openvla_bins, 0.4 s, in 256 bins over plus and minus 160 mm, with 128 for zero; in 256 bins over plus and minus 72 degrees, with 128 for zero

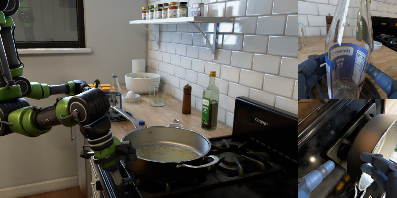R -55 196 763, 39 54 74, 3 -82 58, 47, tips 0 -32 145, 12 31 146, -12 31 146. L -181 0 1474, 98 21 0, -6 26 -97, 58, tips 0 37 145, 12 -37 147, -12 -38 147. Camera 485, 1 -97 -25

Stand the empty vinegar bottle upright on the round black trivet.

105 116 89 128 128 128 95 128 128 128 128 128 128 128 128 128 117 127 128 128 127 128 147 128 139 128 128 119 128 128 119 128
